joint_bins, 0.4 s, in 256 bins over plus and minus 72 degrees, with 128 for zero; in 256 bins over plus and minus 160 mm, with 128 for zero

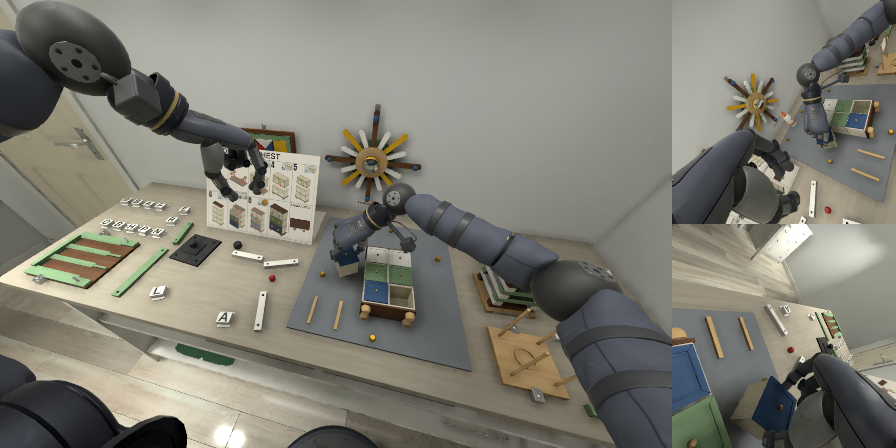R joints 76 14 -80 74 104 -63 -74, 541 84 101, 22 15 -96, -51 86 2, 36, tips 15 11 125, 15 78 125, 7 44 64, -10 41 57, -21 40 52. L joints 148 72 -116 121 111 -71 14, 421 250 365, 0 0 -100, -82 58 0, 23, tips 15 -27 124, 24 -66 126, 7 -66 125, -10 -40 66, -21 -40 59. Torso joints 702. Base. Head 13 42. Camera 133 19 581, 73 17 -66, 22 -98 0

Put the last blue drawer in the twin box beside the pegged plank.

147 145 124 163 110 140 192 55 128 128 128 128 128 128 128 129 128 127 129 127 128 128 128 128 128 128 128 128 128 128 61 128 128 128 128 128 128 128 128 128 128 128 128 128 128 128 129 128 128 128 128 128
